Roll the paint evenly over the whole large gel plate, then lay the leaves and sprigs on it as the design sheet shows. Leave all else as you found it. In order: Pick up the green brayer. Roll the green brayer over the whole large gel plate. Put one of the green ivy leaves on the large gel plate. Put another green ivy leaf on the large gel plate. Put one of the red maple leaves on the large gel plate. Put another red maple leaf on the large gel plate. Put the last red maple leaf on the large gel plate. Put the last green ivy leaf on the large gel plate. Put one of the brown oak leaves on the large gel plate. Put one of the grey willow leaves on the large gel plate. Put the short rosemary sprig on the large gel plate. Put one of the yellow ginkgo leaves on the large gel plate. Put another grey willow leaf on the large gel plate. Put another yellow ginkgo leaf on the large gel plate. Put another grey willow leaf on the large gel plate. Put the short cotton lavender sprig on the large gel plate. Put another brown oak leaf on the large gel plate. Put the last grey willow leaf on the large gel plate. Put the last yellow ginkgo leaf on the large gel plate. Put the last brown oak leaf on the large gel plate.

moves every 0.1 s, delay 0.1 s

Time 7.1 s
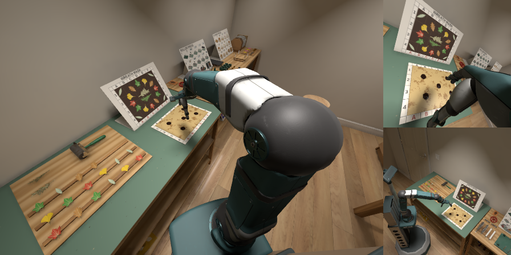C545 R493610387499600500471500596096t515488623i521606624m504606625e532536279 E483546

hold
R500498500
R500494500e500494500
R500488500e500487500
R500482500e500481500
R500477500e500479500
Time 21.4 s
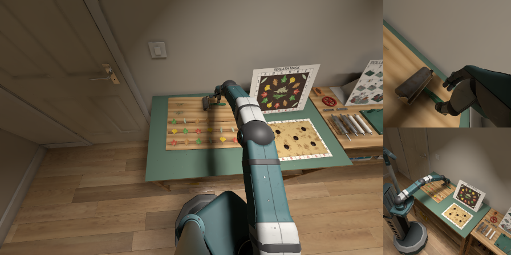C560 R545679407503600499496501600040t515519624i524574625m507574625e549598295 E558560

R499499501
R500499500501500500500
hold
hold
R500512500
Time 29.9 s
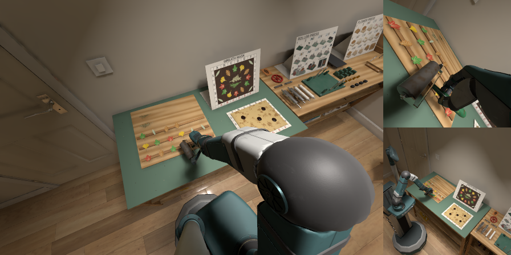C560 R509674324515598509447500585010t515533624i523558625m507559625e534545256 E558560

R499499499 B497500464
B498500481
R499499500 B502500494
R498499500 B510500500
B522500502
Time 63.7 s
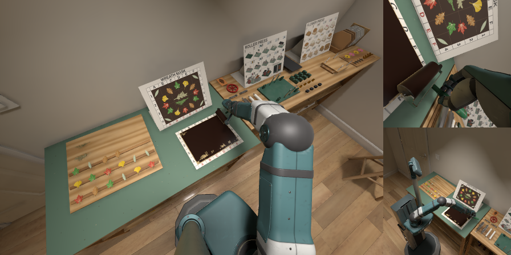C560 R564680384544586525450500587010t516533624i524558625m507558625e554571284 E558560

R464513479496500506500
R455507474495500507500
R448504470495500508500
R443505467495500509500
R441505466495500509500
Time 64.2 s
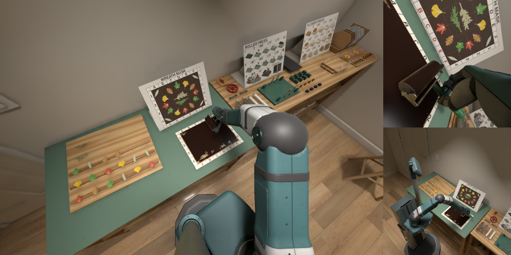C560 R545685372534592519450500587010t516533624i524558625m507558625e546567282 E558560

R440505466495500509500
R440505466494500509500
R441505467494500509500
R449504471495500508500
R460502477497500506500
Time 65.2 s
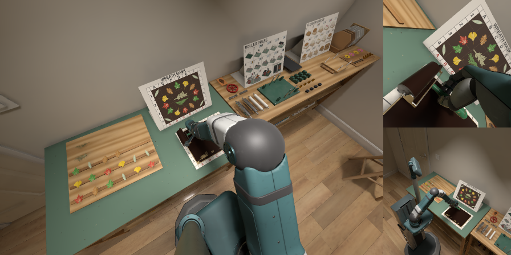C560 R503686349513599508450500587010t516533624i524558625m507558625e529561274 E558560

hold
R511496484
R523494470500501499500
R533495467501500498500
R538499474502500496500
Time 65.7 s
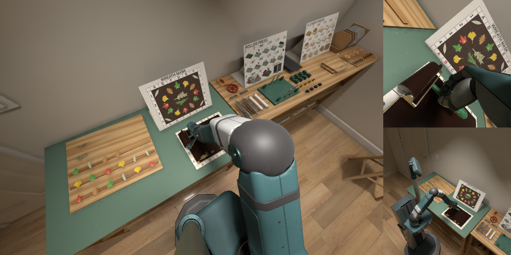C560 R509684341515599508451500587010t516533624i524558626m507558625e533555270 E558560

R541505493503500494500
R545508511503500493500
R553505526504500491500
R561497534506500490500
R565493536507500489500
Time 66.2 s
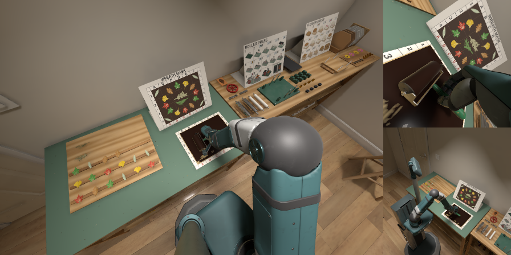C560 R533686343527595515451500587010t516533624i524558625m507558625e543557273 E558560

R566493537507500488500
R566494537507500488500
R564494535507500488500
R555494530506500490500
R543494523505500492500
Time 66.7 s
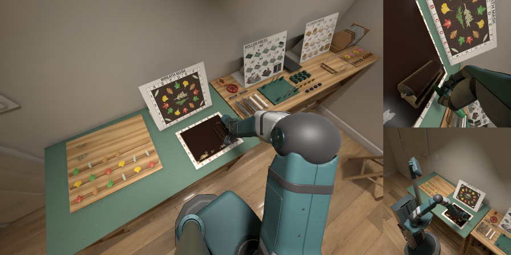C560 R567683362545585525451500587010t516533624i524558625m508559625e556562278 E558560

R525490513503500495500
R510485502
R506486484502500498500
R508491469502500497500
R505498459502500497500
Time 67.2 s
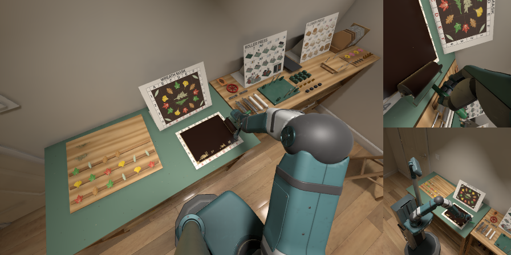C560 R576678364551581529451500587010t516533624i524558625m507558625e559560276 E558560

R496502458500500499500
R481510462498500503500
R467515468495500507500
R453514469493500511500
R444509468492500513500
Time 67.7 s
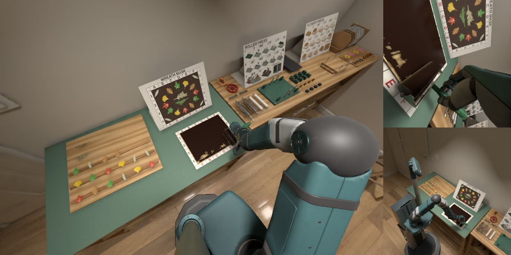C560 R569681345549583528450500587010t516533624i524558625m507558625e556555271 E558560

R439507465492500513500
R437507465492500513500
R436508465493500513500
R436507465493500513500
R444506469494500511500
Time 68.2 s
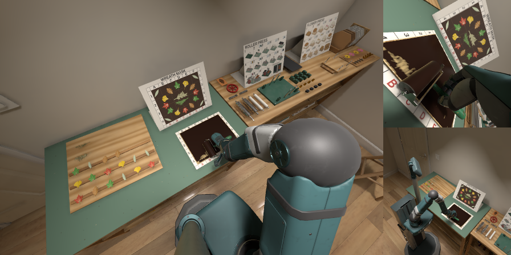C560 R539686327529594516451500587010t516533624i524558625m507558625e544551267 E558560

R456503476495500509500
R474496486
R488489496498500502500
R492490505499500501500
R491496510
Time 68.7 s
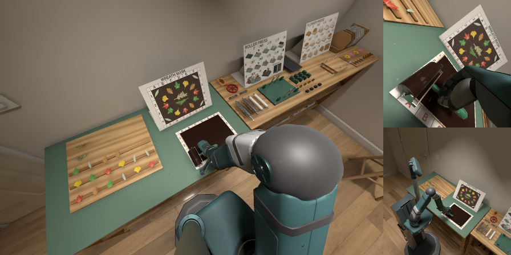C560 R521685317517598510451500587010t516533624i524558626m507558625e536549263 E558560

R493507508
R500512505
R517507511502500497500
R536499521504500494500
R554494531506500490500
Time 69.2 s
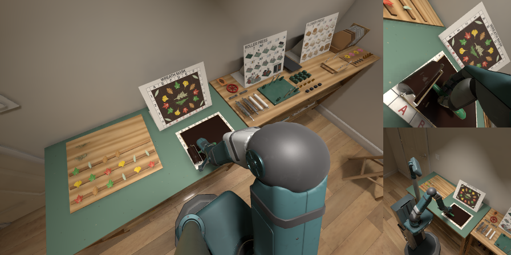C560 R523688323520597511451500587010t516533624i524558625m507558625e538552267 E558560

R565492537507500488500
R571492540508500486500
R572492540509500486500
R572492539509500485500
R570492538509500485500
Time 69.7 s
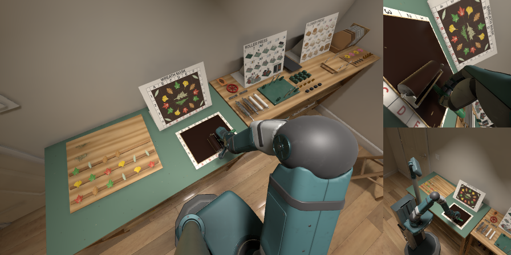C560 R557684343540589523451500587010t516533624i524558625m508559625e553555272 E558560

R561493532508500487500
R548494524506500490500
R528490513504500494500
R511486505
R503488500
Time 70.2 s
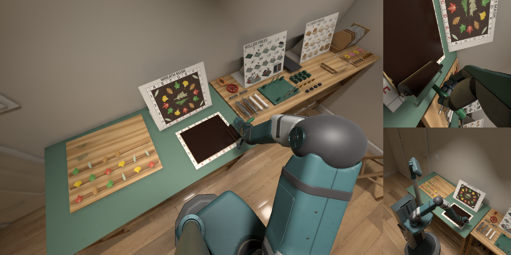C560 R580680355555578531451500587010t516533624i524558625m508559625e561559274 E558560

hold
hold
R500500500500500500500
hold
hold
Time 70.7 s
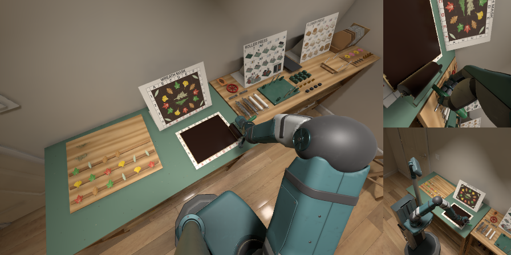C560 R581677355555577531451500587010t516533624i524558625m508558625e561557273 E558560

R486500525497499504500
R471501549495499508500
R460504555494500510500
R454507544494500510500
R453510520495500509500
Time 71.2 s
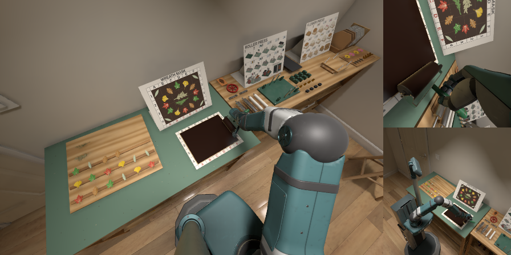C560 R569679373547585526451501587010t516533624i524558625m507558625e555566280 E558560

R452514496496500508500
R446513477496500509500
R438508467495500510500
R434505463494500510500
R433506462494500510500
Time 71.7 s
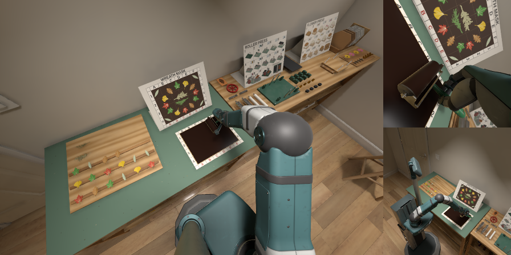C560 R541685367532593518450500587010t516533624i524558625m508559625e543564280 E558560

R432506462494500511500
R433506462494500510500
R442505466495500509500
R455503473496500507500
R473496485
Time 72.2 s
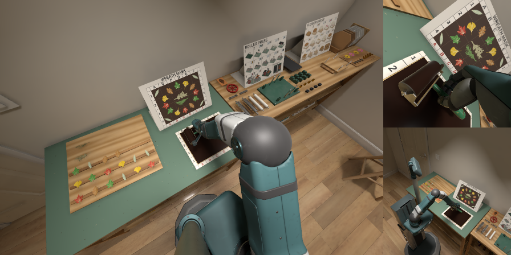C560 R511688350517598510450500587010t516533624i524558625m508558625e532562275 E558560

R488489496499500502500
R491490510
R489496519
R492506517
R500511510
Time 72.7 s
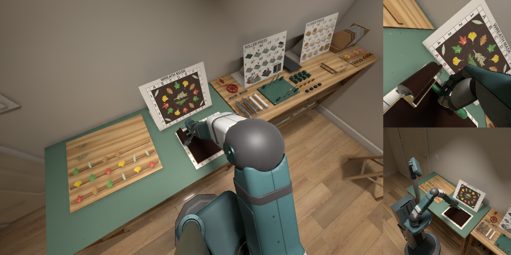C560 R502686351513599508450500587010t516533624i524558625m507558625e529563275 E558560

R519507513501500497500
R538500522503500495500
R555495532505500493500
R566494537506500491500
R571494539506500490500
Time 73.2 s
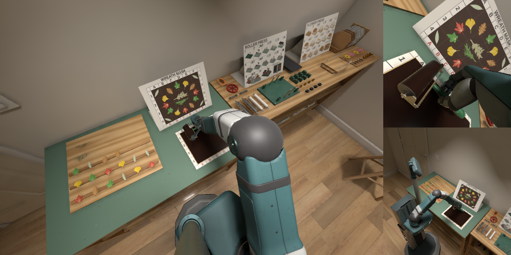C560 R516688361520597511451500587010t516533624i524558625m508559625e534566279 E558560

R572494540506500489500
R572493540507500489500
R570493538507500489500m498487494
R560495533506500491500
R547495525504500493500
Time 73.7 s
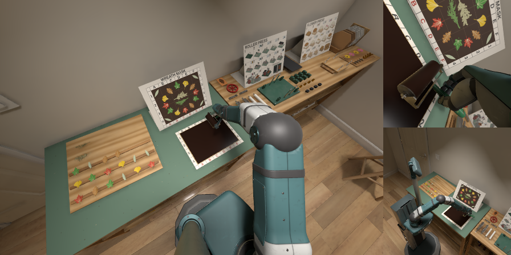C560 R555684383539589522451500587010t515533624i524558625m507559625e552574286 E558560

R527490514503500496500
R512486501502500498500
R512487480502500497500
R518494465502500496500
R515503471502500497500
